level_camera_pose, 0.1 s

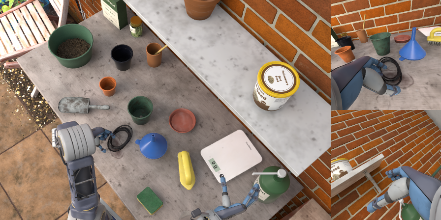R 243 1106 315, 25 -10 96, 93 -23 -27, 81, tips 13 -10 103, 18 89 104, 3 90 105, -11 90 102. L -211 1484 594, 54 79 -29, -48 0 -88, 39, tips 13 -4 105, 12 -75 106, 5 -37 62, -8 -33 55. Camera 1528, 2 89 45, 100 -2 0
R561777329525490596593477473081t500500500i500500500m500500500r500500500 L447871398554579471452500412039t500500500i500500500m500500500r500500500

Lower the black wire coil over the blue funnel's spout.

R561777329526490596593477473081 L449875397554579471452500412034t500497500i500503500
